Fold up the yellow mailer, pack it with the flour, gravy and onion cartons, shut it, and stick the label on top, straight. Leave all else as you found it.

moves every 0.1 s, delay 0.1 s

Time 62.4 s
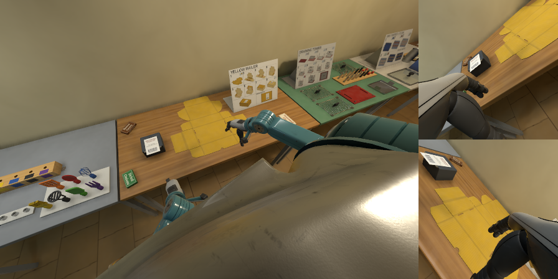C555 R531645357500600500443500582096t515488623i521606624m504606625e599587290 L465658289500600500557500418096t515512623i521394624m504394625e448612202 E465555

hold
E510500
E536500
E569500
E596500
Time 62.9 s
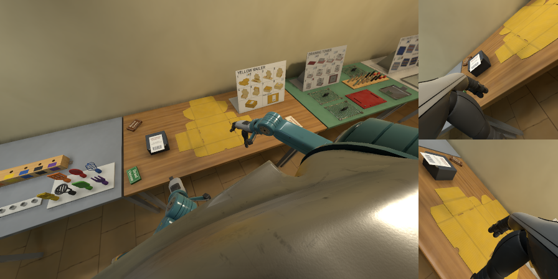C555 R541645354500600500449500586096t515488623i521606624m504606625e603587281 L470658291500600500550500414096t515512623i521394624m504394625e446612206 E470555

E607500
E598500
E570500
hold
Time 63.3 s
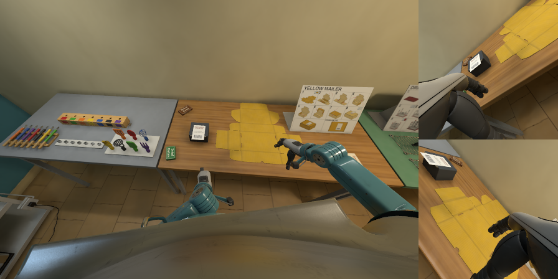C555 R592645322500600500494500600096t515488623i521606624m504606625e615587229 L500658298500600500506500400096t515512623i521394624m504394625e440612233 E497555

hold
hold
hold
hold
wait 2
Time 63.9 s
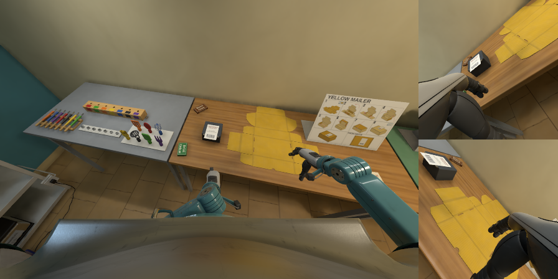C555 R596645317500600500499500600096t515488623i521606624m504606625e614587223 L504658298500600500501500400096t515512623i521394624m504394625e440612236 E500555

B501497499
B505489495
B510478490
B515468485
B520459480
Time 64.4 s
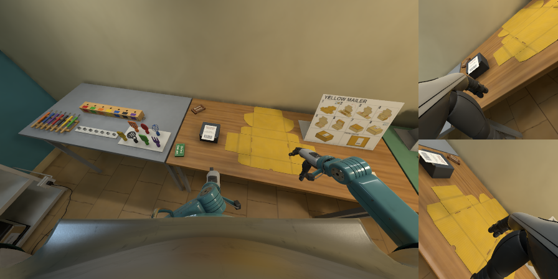C555 R597644317501600500499500600096t515488623i521606624m504606625e616587223 L504658298500600500501500400096t515512623i521394624m504394625e441612236 E500555

B523451477
B525445475
B526442473
B526441472
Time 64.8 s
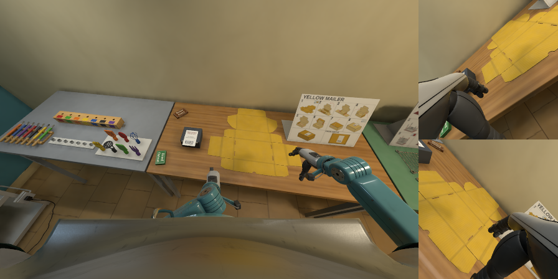C555 R597645317500600500499500600096t515488623i521606624m504606625e615587223 L504658298500600500501500400096t515512623i521394624m504394625e441612236 E500555

B526442473
B525446475
B522451477
B519457480
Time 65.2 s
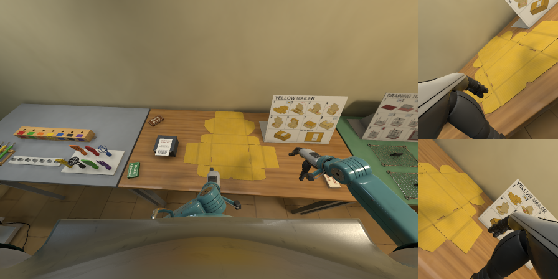C555 R596645317500600500499500600096t515488623i521606624m504606625e614587222 L504658298500600500501500400096t515512623i521394624m504394625e440612236 E500555

B516465483
B512475488
B507486493
hold
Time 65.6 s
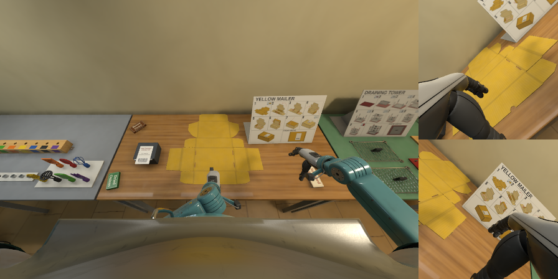C555 R596645317500600500499500600096t515488623i521606624m504606625e613587222 L504658298500600500501500400096t515512623i521394624m504394625e439612236 E500555

hold
hold
hold
hold
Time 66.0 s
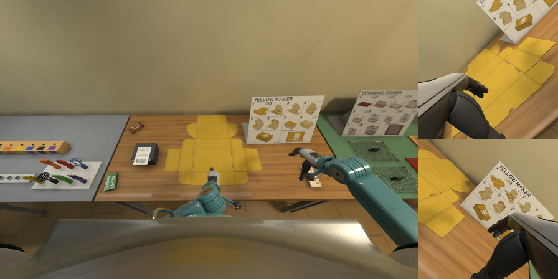C555 R597645317500600500499500600096t515488623i521606624m504606625e615587223 L504658298500600500501500400096t515512623i521394624m504394625e441612236 E500555

hold
hold
hold
R500499500 L500499500
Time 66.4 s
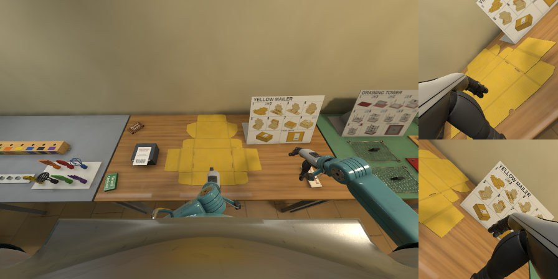C555 R596645317500600500499500600096t515488623i521606624m504606625e615587223 L504658298500600500501500400096t515512623i521394624m504394625e440612236 E500555

Re502504500 Le500506500
R500500500e504506500 L500500500e501511501
R500501500e504507500 L500501500e501511501
Re502504500 Le501506501
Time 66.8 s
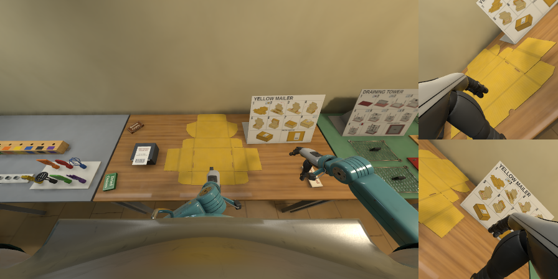C555 R596643316500600500499500600096t515488623i521606624m504606625e615586222 L504656297500600500501500400096t515512623i521394624m504394625e440612236 E500555

hold
hold
hold
Rm500498500
Ri498500500m500481499
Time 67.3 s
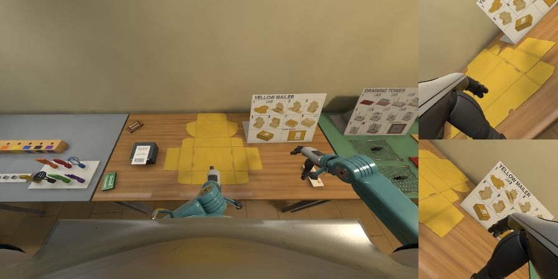C555 R596641316500600500499500600096t515488623i521606624m504606625e616585222 L504654297500600500501500400096t515512623i521394624m504394625e440612236 E500555

Ri496500500m500456485
Ri495500500m501445462
Rm502459456
Ri498500500m502483469
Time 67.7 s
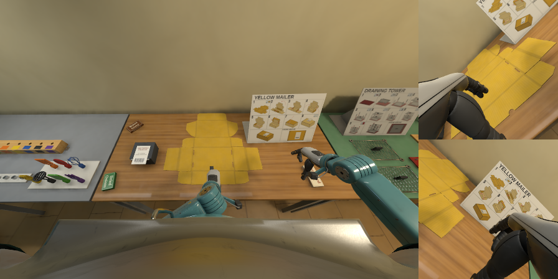C555 R596641316500600500499500600074t515488623i516605624m505548591e616586222 L504654297500600500501500400096t515512623i521394624m504394625e440612236 E500555

hold
Rm500499494
Rm500500496
R498500500500499500500m500500497
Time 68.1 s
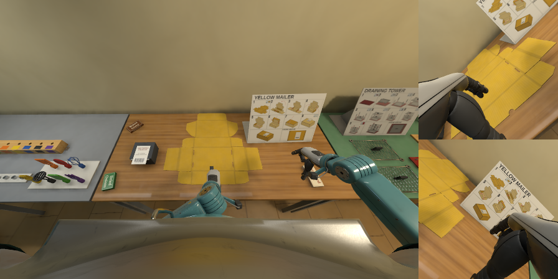C555 R596641316500600500499500600072t515488623i516605624m506544576e616585222 L504654297500600500501500400096t515512623i521394624m504394625e440612236 E500555

R491500502500495501500
R479501504499489501500
R465501506498482502500e501502517
R454500506498475502500e501503523
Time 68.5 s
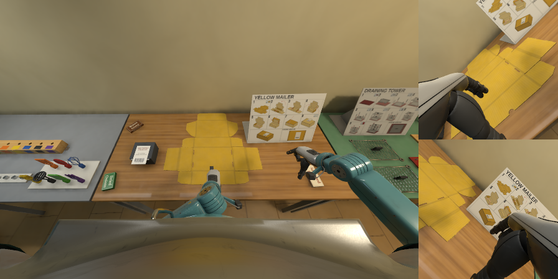C555 R588641318499600498484501599072t515488623i516605624m506544575e616586226 L504654297500600500501500400096t515512623i521394624m504394625e440612236 E500555

R447498504499469502500
R444497500500465502500
R445495496501462503500e504494532
R449494492501461502500e505490533
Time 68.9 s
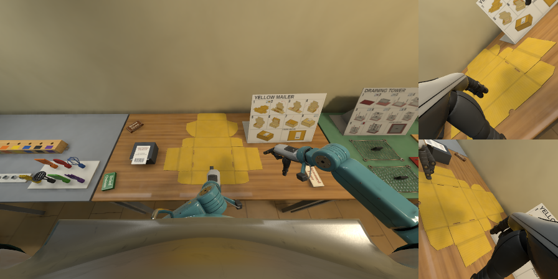C555 R568640318498600497445501583072t515488623i516605624m506544575e617586235 L504654297500600500501500400096t515512623i521394624m504394625e440612236 E500555

R457494489502462502500e505487532
R465494486503465502500e505486528
R473495485503469502500e504487524
R481496486502474502500e503487521
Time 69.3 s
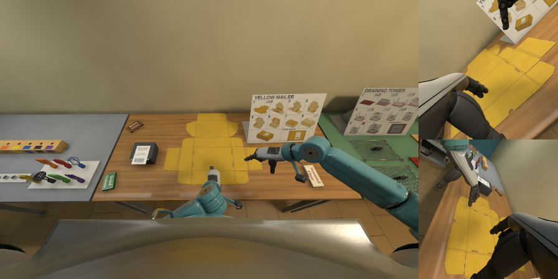C555 R551638313497600500410498544072t515488623i516606624m506544575e618581248 L504654297500600500501500400096t515512623i521394624m504394625e440612236 E500555

R487497489501479502500e503489516
R492497492501485502500e502491511
R496498495501492501500e502495506
R499499498500497501500e501498503
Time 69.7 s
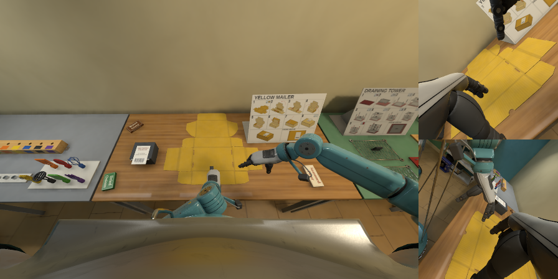C555 R545636309495600501402495517072t515488623i516606624m506544575e620576256 L504654297500600500501500400096t515512623i521394624m504394625e440612236 E500555

hold
hold
hold
R499501500t500505501i500496501 L499496507500507500500t500499500i500501500
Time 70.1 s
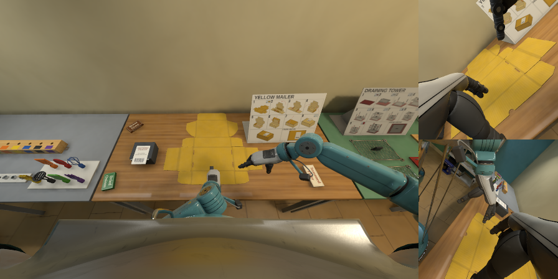C555 R545636309495600501401495516072t515488623i516606624m506544575e620576256 L504654297500600500501500400096t515512623i521394624m504394625e440612236 E500555

Rt500510501i500490501 L499493515501515500500t500494502i500504501m500502500
Rt500511501i500488501 L498491519501518500500t500499500i500501500
Rt500511499i500487495 L498491518500518500500t500499500i500501500m500502500
Rt500511494i500487488 L499491518500518500500t500501500
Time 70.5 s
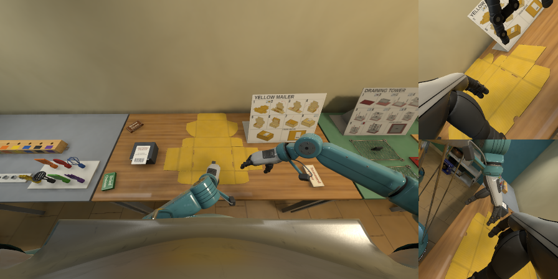C555 R545636309495600501401495516056t515498624i516593625m506544575e620576256 L504651303500600501480501402096t515509624i521397625m504395625e436612241 E500555

Rt500512487i501487483 L499491518501519500500m500501500
Rt500511484i500491488 L498491518500519500500
Rt500505491i500497494 L498491518500518500500
Rt500505494i500499499 L498491518500518500500
